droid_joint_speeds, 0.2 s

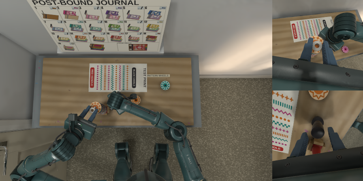R joints 88 -15 -76 53 79 -101 -55, 480 131 105, 0 0 -100, -85 -53 0, 49. L joints 101 66 -57 121 92 -86 -146, 440 227 333, 65 -30 -70, -41 -91 0, 23. Torso joints 253. Base. Camera 411 47 1185, 13 -1 -99, -1 -100 1

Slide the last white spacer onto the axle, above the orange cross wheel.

[-0.24, 0.04, -0.12, 0.07, -0.14, 0.18, 0.02, 0.56, -0.05, -0.10, -0.05, -0.07, -0.11, 0.05, 0.00, 1.00, 0.000, 0.000, 0.000, 0.00]
